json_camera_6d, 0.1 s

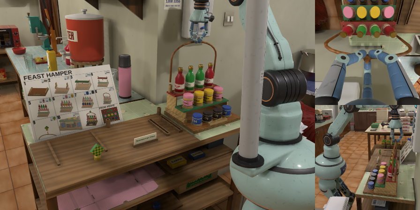R 202 -331 1380, -3 91 41, -100 -1 -5, 13, tips 0 -11 147, 9 6 147, -18 10 147. Base. Camera 634, 3 -92 -40
{"arm": {"position": [0.202, -0.331, 1.380], "rotation": [0.044, 0.412, -0.910, -0.999, -0.008, -0.052], "gripper": 0.013, "thumb": [0.000, -0.011, 0.147], "index": [0.009, 0.006, 0.147], "middle": [-0.018, 0.010, 0.147]}, "base": [0.000, 0.000, 0.000]}

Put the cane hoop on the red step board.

{"arm": {"position": [0.199, -0.326, 1.383], "rotation": [0.091, 0.430, -0.898, -0.996, 0.030, -0.087], "gripper": 0.000, "thumb": [0.000, -0.008, 0.145], "index": [0.006, 0.005, 0.145], "middle": [-0.012, 0.006, 0.145]}, "base": [0.000, 0.000, 0.000]}
